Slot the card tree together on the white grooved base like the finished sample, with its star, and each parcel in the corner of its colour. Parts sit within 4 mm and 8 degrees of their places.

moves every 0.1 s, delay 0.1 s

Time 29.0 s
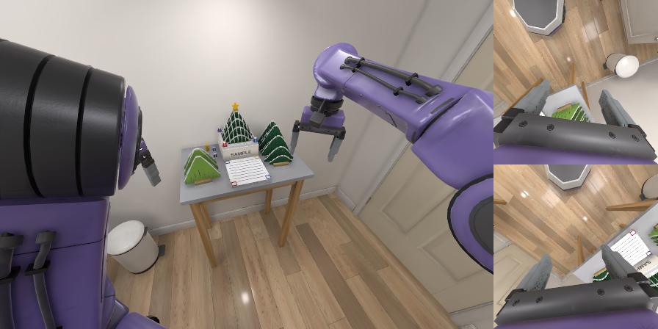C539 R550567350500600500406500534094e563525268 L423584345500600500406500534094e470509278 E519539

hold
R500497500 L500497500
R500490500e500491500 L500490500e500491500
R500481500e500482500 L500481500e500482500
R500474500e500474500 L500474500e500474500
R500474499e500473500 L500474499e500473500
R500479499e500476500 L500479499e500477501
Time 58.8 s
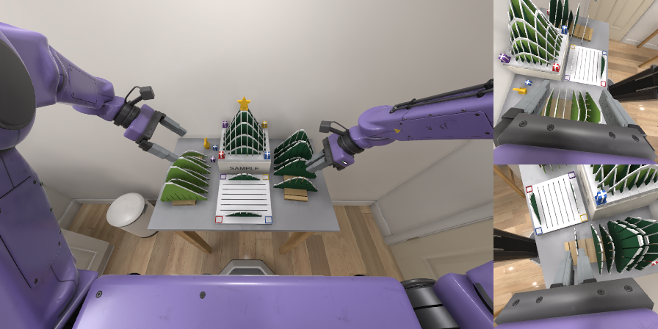C555 R555611331452588505511500599012e587506266 L452591338564576499499500400094e453507276 E500554

hold
R500510500
R499521500
R499534500
R500539500
R501536500
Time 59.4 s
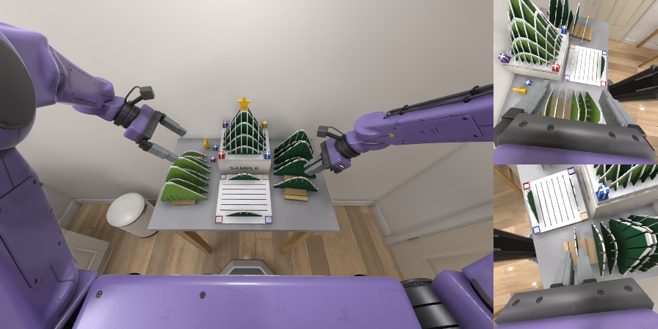C555 R555619331452588505511500599012e589510272 L452591338564576499499500400094e453507276 E500554

R501529500
R500520500
R500515499
hold
R500504500
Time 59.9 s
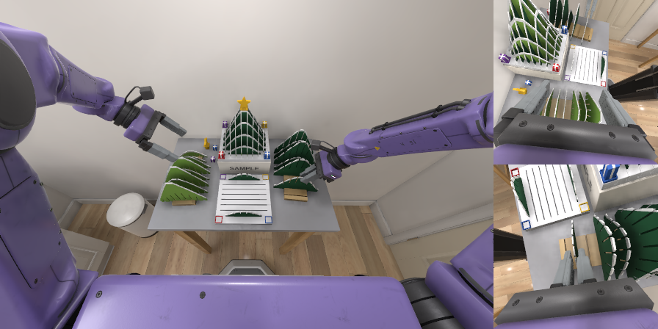C555 R555630330452588505511500599012e592515278 L452591338564576499499500400094e453507276 E500554

hold
hold
hold
R500500500500500500487
hold
R500500500
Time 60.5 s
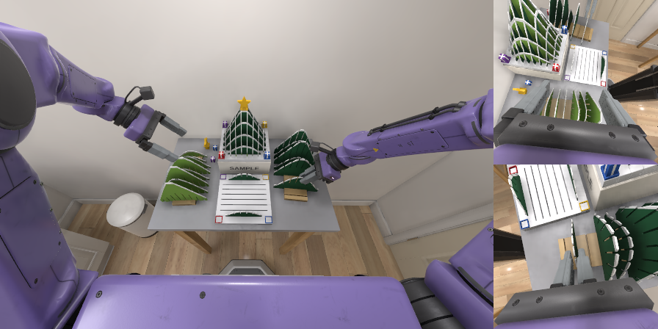C555 R555630331452588506511500599004e592515278 L452591338564576499499500400094e453507276 E500554

hold
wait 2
R500489500
R499479500
R496467500
R490464500
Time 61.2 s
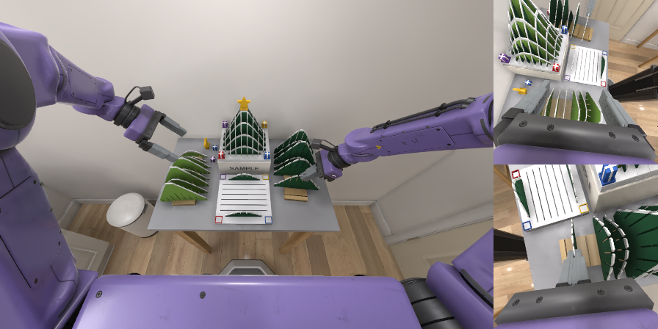C555 R555626331452588506511500599001e591513276 L452591338564576499499500400094e453507276 E500554

R479464501499499500500
R466469503499498499500
R453478504499497499500
R443486505500497499500
R438491505500497499500
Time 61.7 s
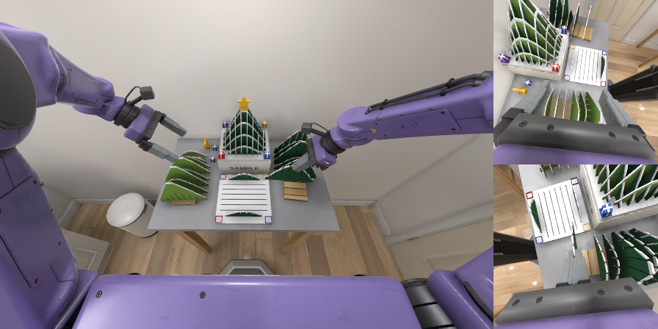C555 R539612332454589503508500600001e579506271 L452591338564577499499500400094e453507276 E500554

R436492506500497499500
R436493505500496499500
R437495505
R442505505501497500500
R449516505501497500500
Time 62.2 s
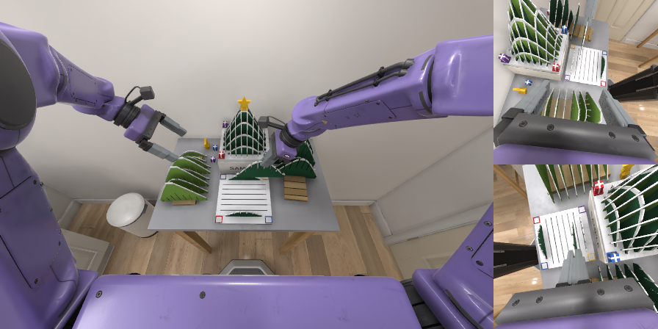C555 R512610334456590501504500600001e563506276 L452591338564577499499500400094e453507276 E500554

R464529504
R479537502500499500500
R492536501
R499529501
R501516500
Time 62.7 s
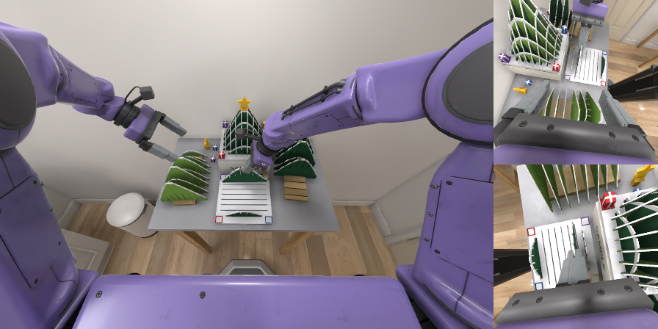C555 R502624335456590500501501600001e556514285 L452591338564576499499500400094e453507276 E500554

hold
hold
R500500500
hold
hold
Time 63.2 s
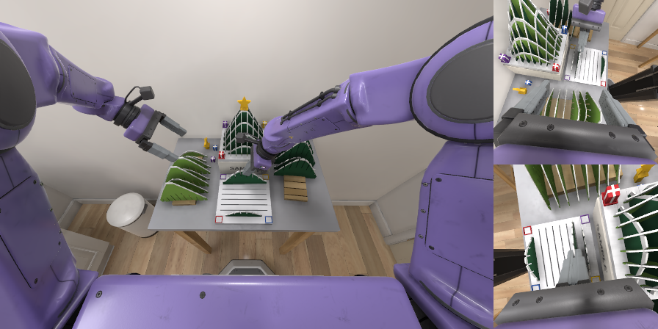C555 R502625335456590500502500600001e556515286 L452591338564576499499500400094e453507276 E500554

hold
hold
R500503500
R501505500
R501505500
R501503501
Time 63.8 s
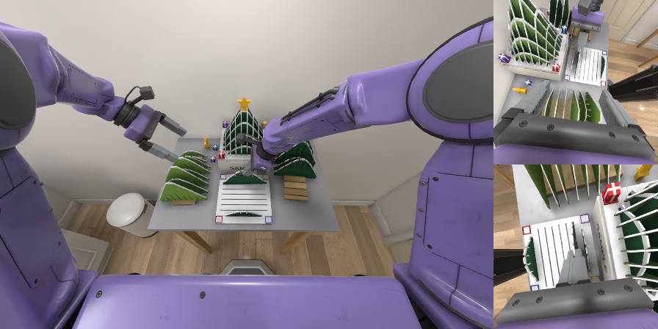C555 R502627336456590500502500600001e556515287 L452591338564576499499500400094e453507276 E500554

R500501502
R500501502
R499501501
R498501500
R498501499501500500500
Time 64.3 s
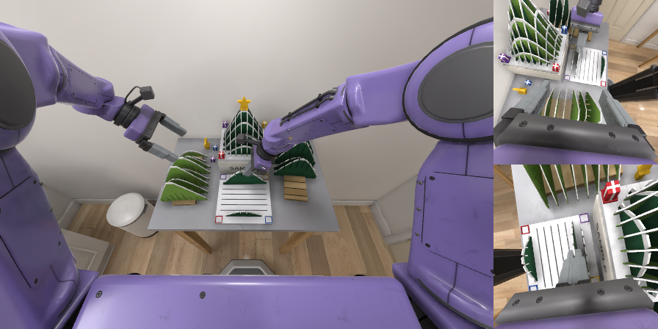C555 R502627336456590500501500600001e556516288 L452591338564576499499500400094e453507276 E500554

R498502499
R499503499501500501500
R501504500500500502500
R502505500500500503500
R503506500500500503500
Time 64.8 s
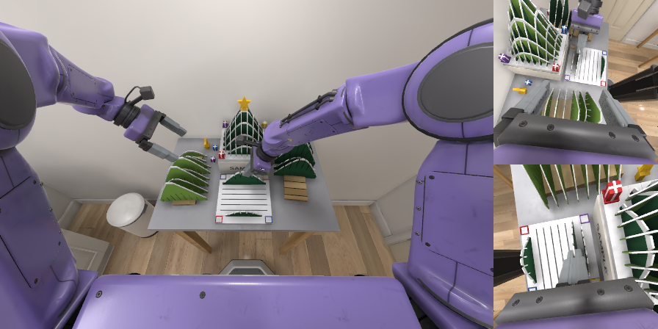C555 R502629336454589501501500600001e558517289 L452591338564576499499500400094e453507276 E500554

R502506500500500502500
R501505500
R501504500
hold
hold
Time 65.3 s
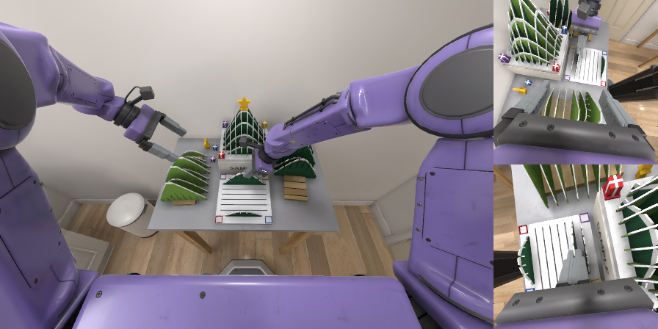C555 R503630336452588501501500600001e560518291 L452591338564576499499500400094e453507276 E500554

hold
R500501500500500500511
hold
R500501500
hold
hold
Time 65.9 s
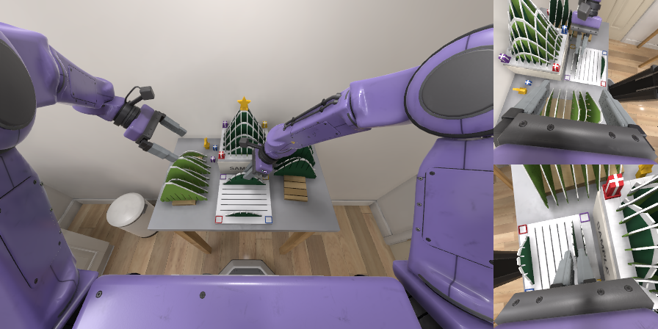C555 R503631336452588501501500600012e560518291 L452591338564576499499500400094e453507276 E500554

hold
R500486500
R501470500
R508453501500501500500
R518447502
R535454505501502500500
R549466507501502500500
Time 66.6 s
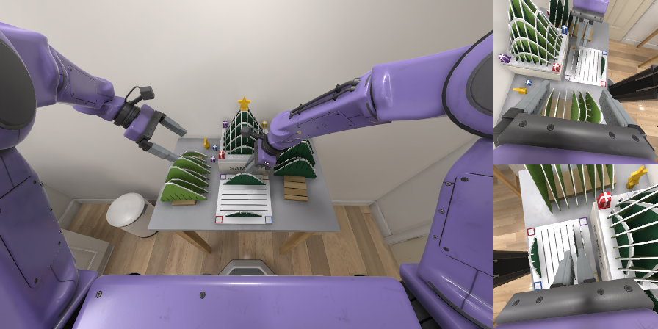C555 R505618336452588502502499600012e562511283 L452591338565576499498500400094e453507276 E500554

R560479509501503500500
R565486510501503500500
R566489510502503500500
R566490509502503499500
R565490509502503499500
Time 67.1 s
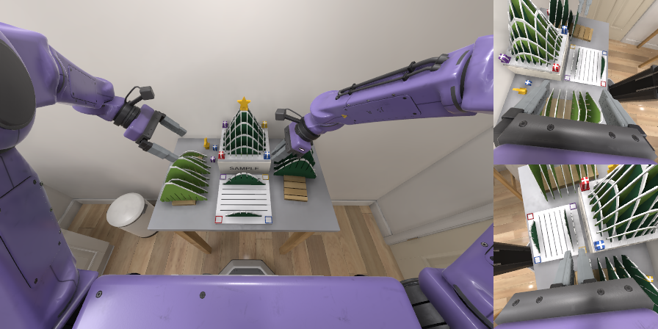C555 R532606340452587506507497600012e578506272 L452591338565576499498500400094e453507276 E500554

R562490509502503499500
R552492508501503500500
R538495506
R521498503500501499500
hold
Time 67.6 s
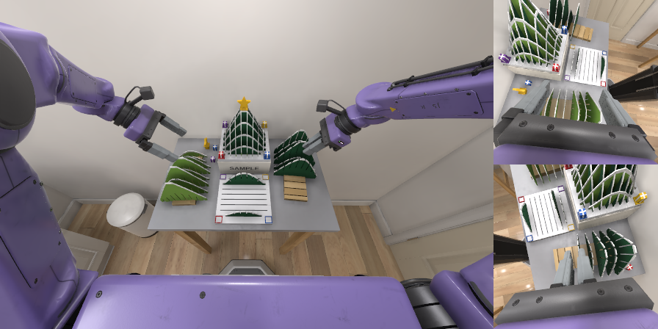C555 R555602343452587510511495599012e586507269 L452591338564576499499500400094e453507276 E500554

hold
R500500500
hold
hold
hold
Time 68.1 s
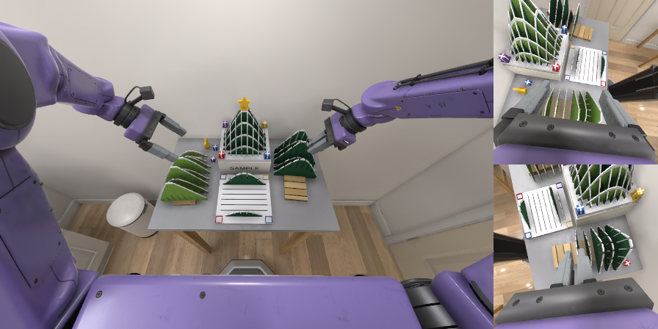C555 R556602343453588510511494599012e586507268 L452591338564576499499500400094e453507276 E500554

hold
hold
R500515501
R501529501
R502542502
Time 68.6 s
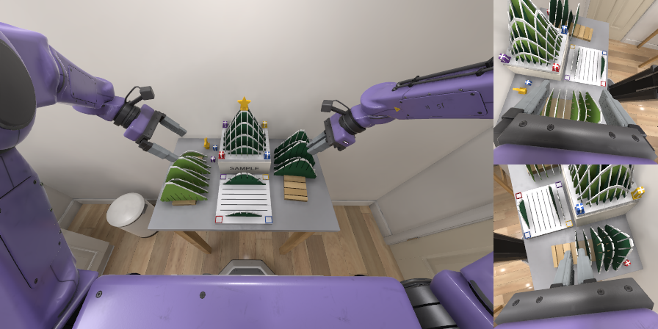C554 R556606344453588510511494599012e587508271 L452591338564576499499500400094e453507276 E500554

R502542503
R501535502
R500525501
hold
R500505499
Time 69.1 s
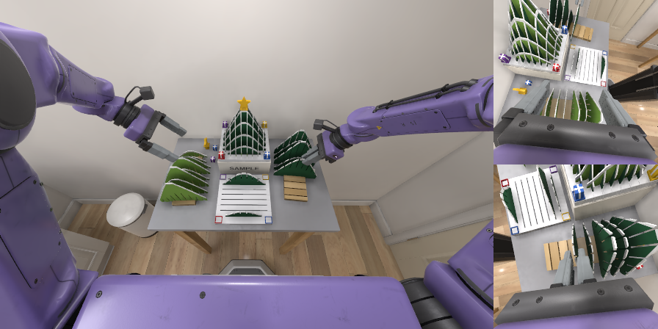C555 R557621344453588510511495599012e589514279 L452591338564576499499500400094e453507276 E500554

hold
hold
hold
R500500500500500500487
hold
hold
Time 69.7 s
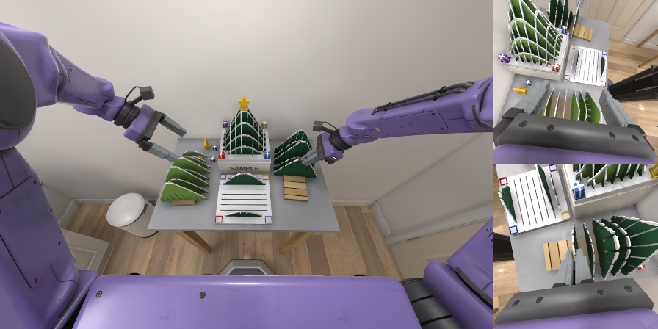C555 R557621344453588510511494599001e589514279 L452591338564576499499500400094e453507276 E500554

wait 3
R499489500
R499478499
R496466498
R492462495
R482461493499499500500
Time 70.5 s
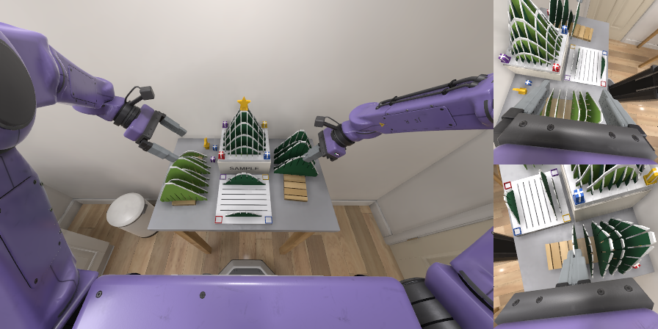C555 R556613344453588510511494599001e587509273 L452591338564576499498500400094e453507276 E500554

R472462491
R459467489498497499500
R449471487498497499500
R443475485498497499500
R440476485498497500500
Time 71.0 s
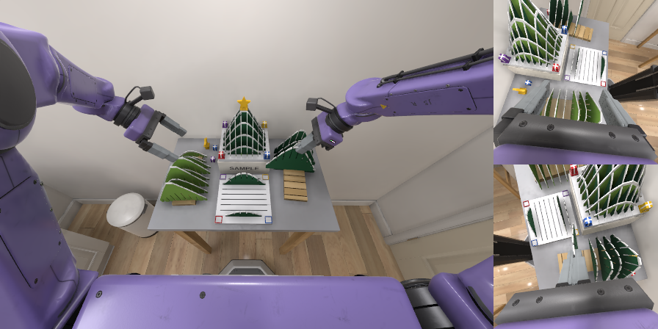C555 R541598340454589507508496600001e576503266 L452591338564576499498500400094e453507276 E500554

R440479485498497500500
R440483485498497499500
R440495485498497499500
R442509485498497499500
R452529488499497500500
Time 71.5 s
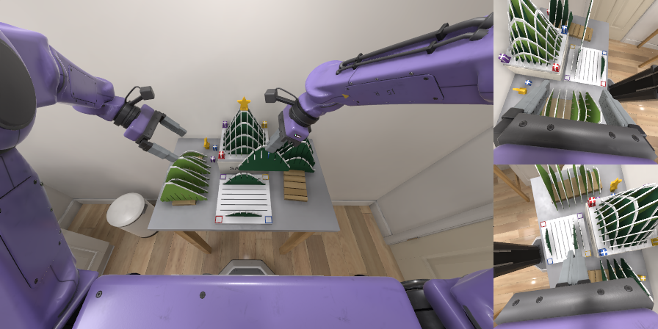C555 R517591334456590503504499600001e565501263 L452591338564577499498500400094e453507276 E500554

R465544491499498500500
R480552495
R491550497
R498541499
R500530500
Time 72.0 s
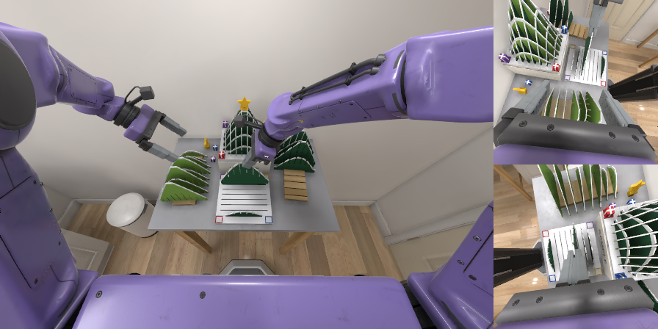C555 R502610330456590500502501600001e557506275 L452591338564576499499500400094e453507276 E500554

R501517500
R500508500
hold
hold
hold
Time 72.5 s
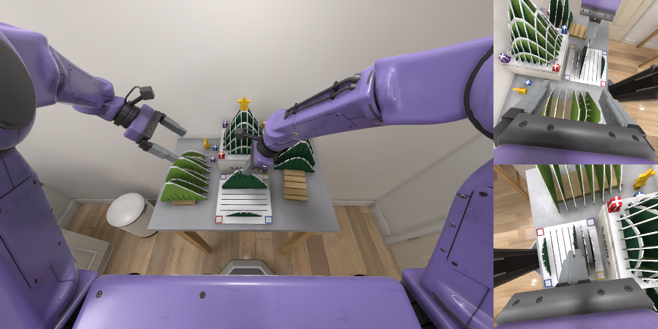C555 R502616330456590501502500600001e556508278 L452591338564576499499500400094e453507276 E500554

R501500500
R501502500
R502504500
R501504500501499500500
hold
R500501501
R500501501
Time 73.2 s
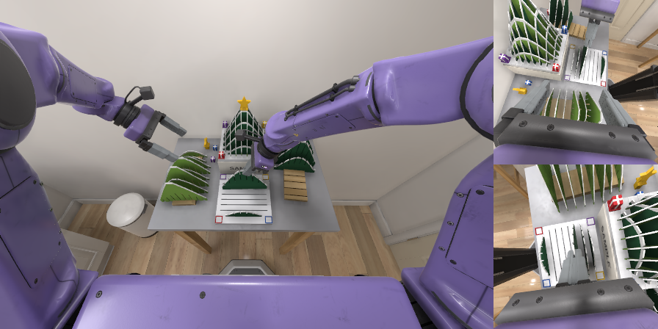C555 R502617330456590501501499600001e557509278 L452591338564576499499500400094e453507276 E500554

R499501501
R499501500
R498501499
R498502499
R499503499500500501500
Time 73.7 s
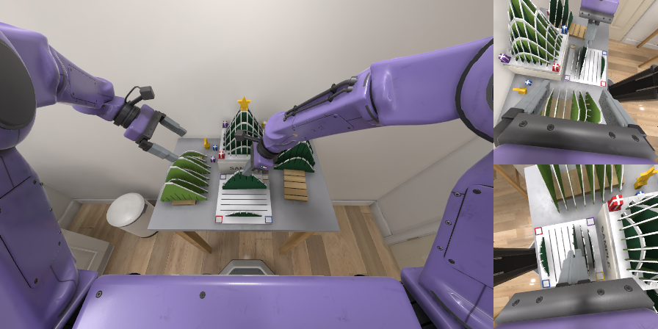C555 R502618330456590501501499600001e556509279 L452591338564576499499500400094e453507276 E500554

R501504499500500503500
R503505500
R504506500499500503500
R503505500499500502500
R502505500
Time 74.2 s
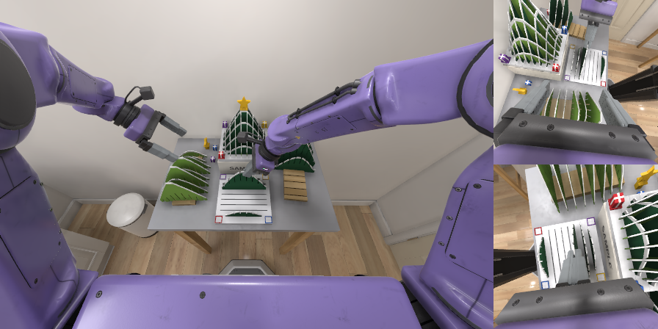C555 R503620330453588501501500600001e560510281 L452591338564576499499500400094e453507276 E500554

R501504500
hold
R500501500
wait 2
R500501500500500500511
hold
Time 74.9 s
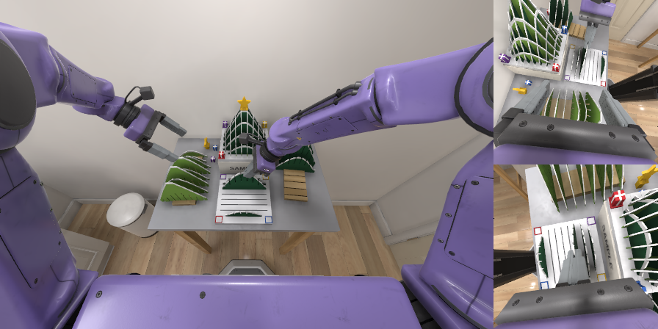C555 R503621330452588501501500600001e561511282 L452591338564576499499500400094e453507276 E500554

hold
hold
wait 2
R500485500
R501470501
R507455504
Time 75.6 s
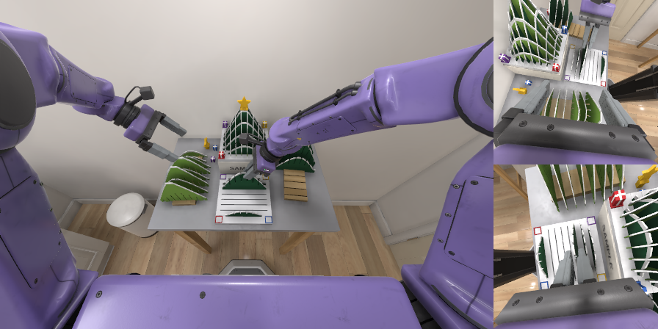C555 R503619330452588501501500600012e561509279 L452591338564576499499500400094e453507276 E500554

R515451509501501500500
R529460518501502500500
R542474527501502500500
R552490534501503500500
R556498537501503500500
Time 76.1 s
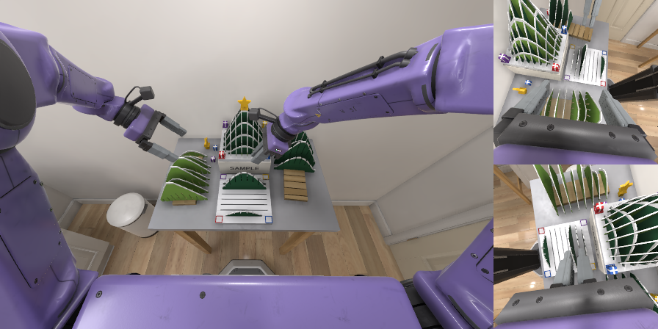C554 R514602337452588503503498600012e567505273 L452591338565576499498500400094e453507276 E500554

R557501537501503500500
R556501537502503500500
R555501536
R555501536502503499500
R555502536502503499500
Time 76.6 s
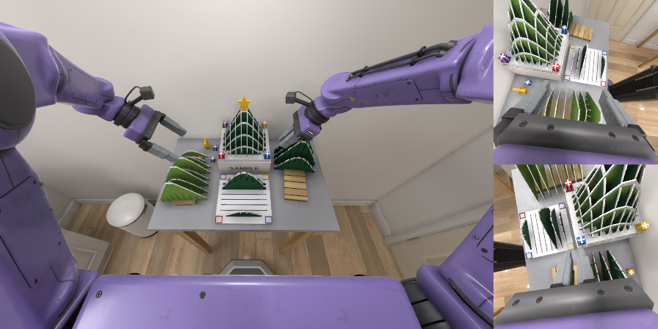C555 R538602353452587507507496600012e578511280 L452591338564576499499500400094e453507276 E500554

R553501535502503499500
R543501528
R531501520501502500500
R516500511
R507500504
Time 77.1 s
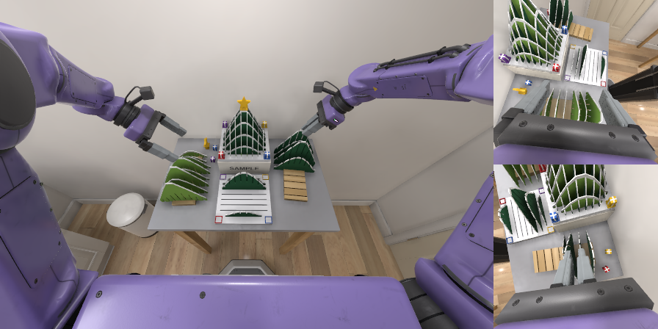C555 R558603365453587510511495599012e584517285 L452591338564576499499500400094e453507276 E500554

hold
hold
hold
hold
R500514501
R500529501
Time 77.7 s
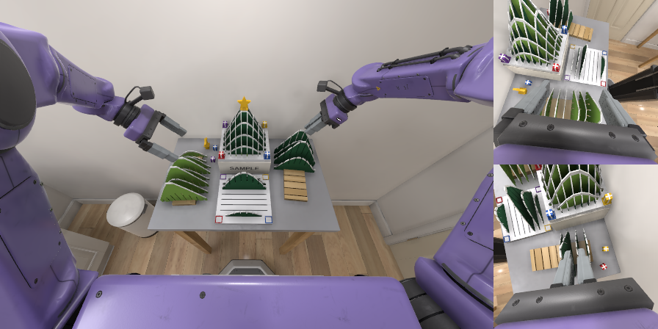C555 R559602366453588511511494599012e584517285 L452591338564576499499500400094e453507276 E500554

R500542502
R500542503
R500535502
R500524501
R500512500
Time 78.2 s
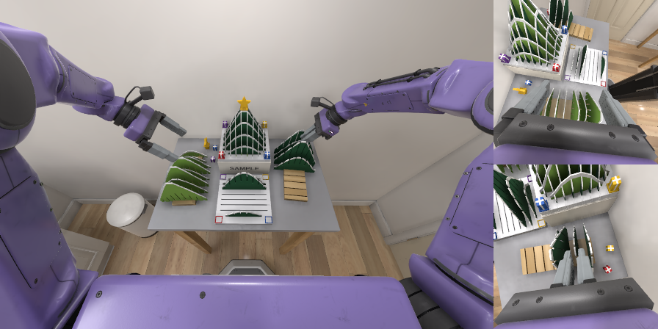C555 R559619367453588510511494599012e585524291 L452591338564576499499500400094e453507276 E500554

R500505500
hold
hold
hold
R500499500500500500487
hold
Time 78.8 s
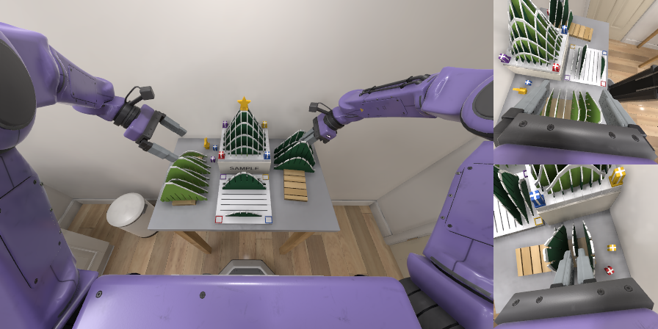C555 R559621367453588511511494599012e586525292 L452591338564576499499500400094e453507276 E500554

hold
hold
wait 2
R500489499
R500478498
R500465497
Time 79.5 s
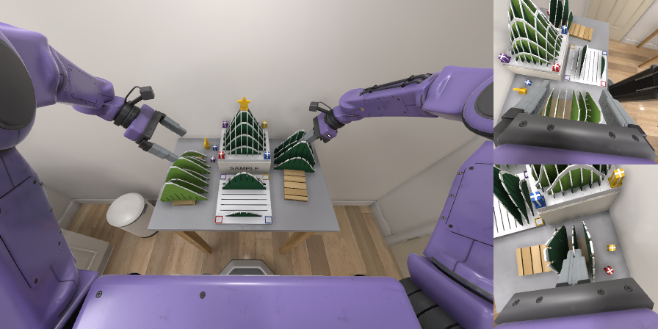C555 R559618367453587511511494599001e585523291 L452591338564576499499500400094e453507276 E500554

R499460496
R499457497
R499457497
R500457498
R500457498
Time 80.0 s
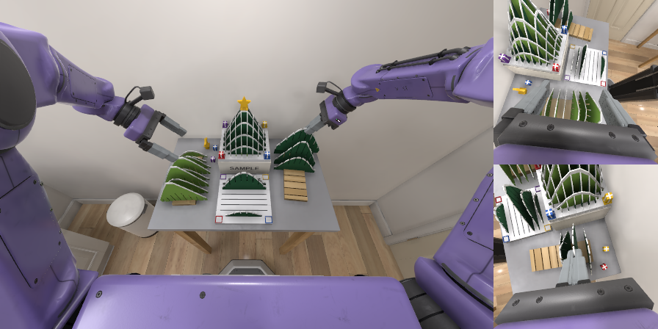C555 R559599366453588511511494599001e584516284 L452591338564576499498500400094e453507276 E500554

R499457497
R497457495
R495457493
R492459490
R488462487
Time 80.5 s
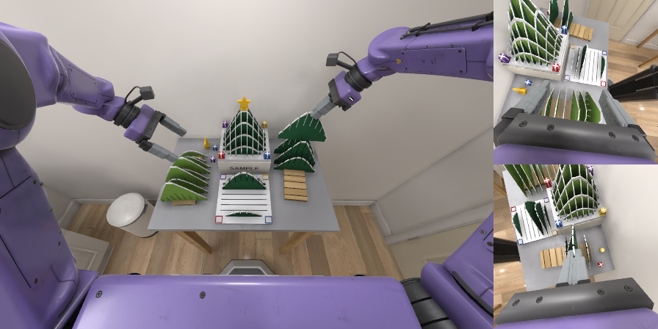C555 R557581363453588511511494599001e583510277 L452591338564576499498500400094e453507276 E500554

R483466482499499499500
R474473474499498499500
R465480467499498499500
R457493461498498500500
R454504458498497500500
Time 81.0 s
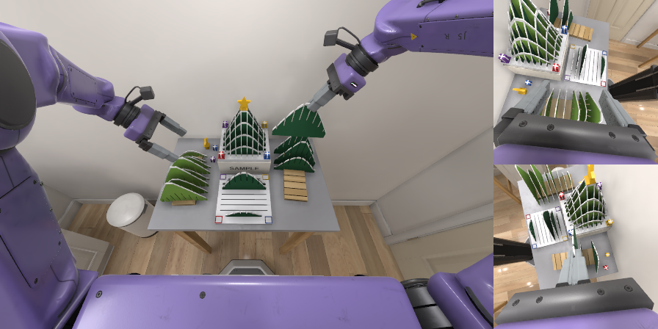C555 R545570352454588509510495599001e577503265 L452591338564576499498500400094e453507276 E500554

R453516457498497500500e489490476
R453521458498497499500e509496482
R453524458e522502490
R454524458498498500500e523504496
R455525458498497500500e511502498
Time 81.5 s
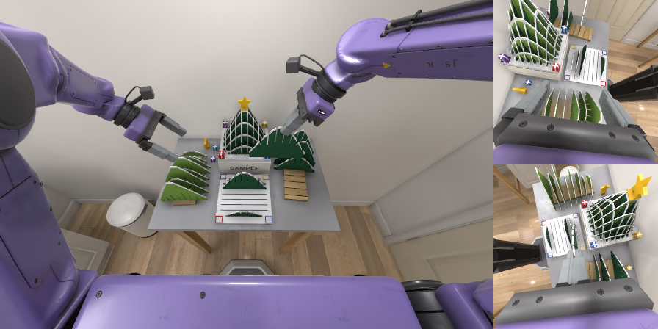C555 R524578334455589505506497600001e580501258 L452591338564576499498500400094e453507276 E500554

R455526459e499500501
R456531462499498499500e497501508
R459538465499498499500e491502513
R467547471499498500500
R475553477
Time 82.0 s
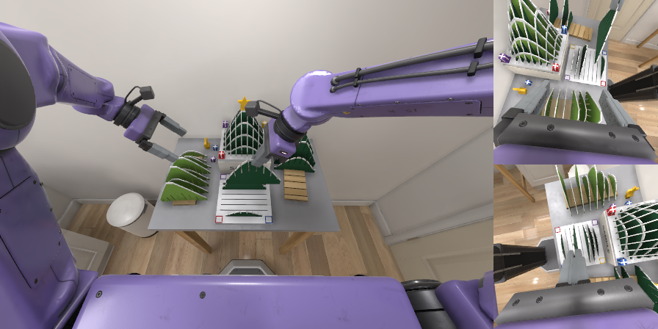C555 R507591319456590502503499600001e579501260 L452591338564576499499500400094e454507276 E500554

R485555485499499501500
R491552492
R497542498
R500532499
R501518500
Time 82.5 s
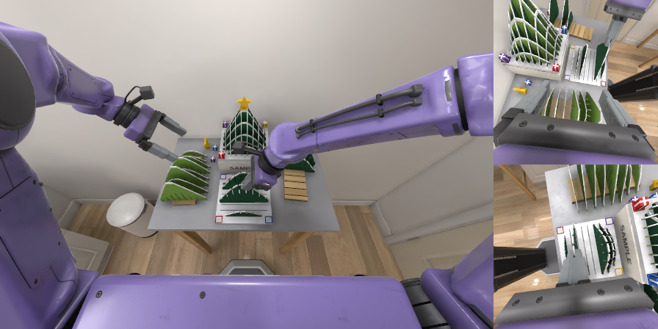C555 R501614313455589500501500600001e572506274 L452591338564576499499500400094e453507276 E500554

hold
hold
hold
hold
hold
R500502501
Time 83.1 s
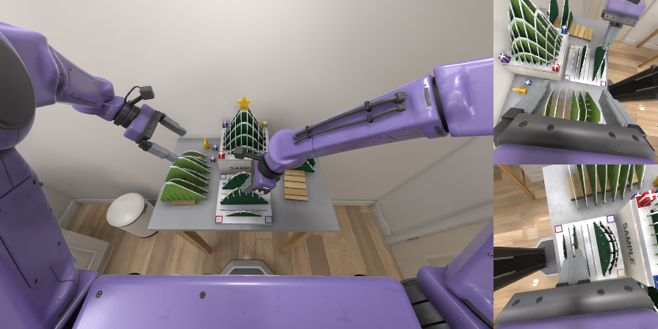C555 R502616313455589501501500600001e571507275 L452591338564576499499500400094e453507276 E500554

R500504501501500499500
R500504501
R500503501
R499501501
R500501502
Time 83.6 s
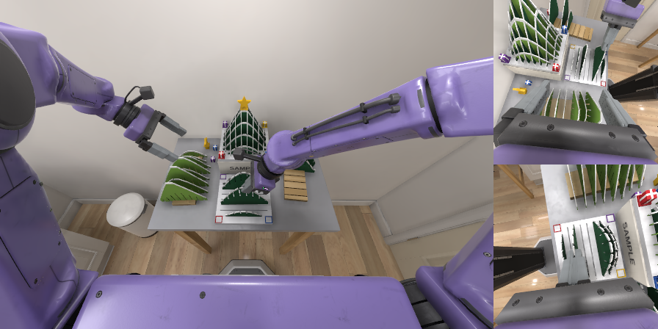C555 R501617314456590501501499600001e570507276 L452591338564576499499500400094e453507276 E500554

R499501501
R499501500
R498502499
R498502499
R499503499500500501500
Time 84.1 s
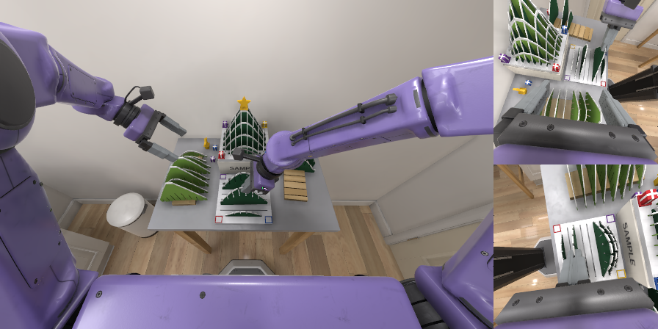C555 R501618314456590501501499600001e569507276 L452591338564576499499500400094e453507276 E500554

R502504499500500502500
R503505500500500503500
R504506500500500504500
R503505500
R502505500
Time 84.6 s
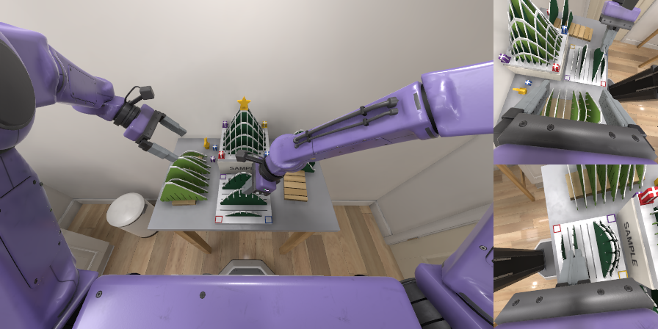C555 R502619314453588501501499600001e572509278 L452591338564576499499500400094e453507276 E500554

R500504500
hold
hold
hold
R500501500500500500511
hold
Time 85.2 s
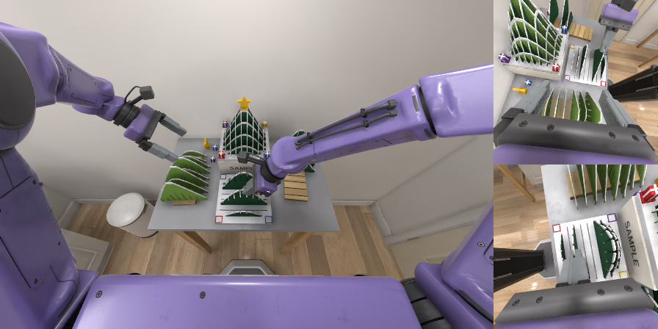C555 R502621314452588501501499600001e574510280 L452591338564576499499500400094e453507276 E500554

hold
hold
hold
hold
R500484500
R501469501
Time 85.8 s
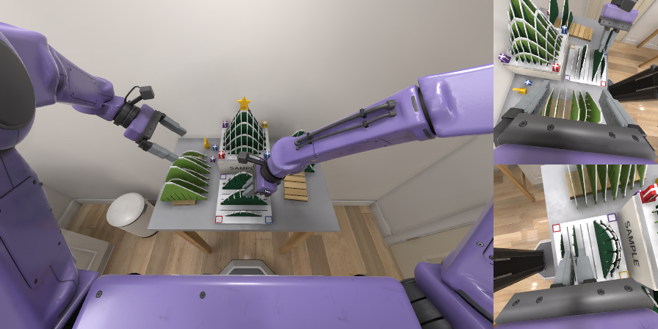C555 R502620314452588501501499600012e574510279 L452591338564576499499500400094e453507276 E500554

R507453506
R516450512500501500500e519486467
R531459524501502500500e526494476
R544475535501503500500
R552490542502503500500
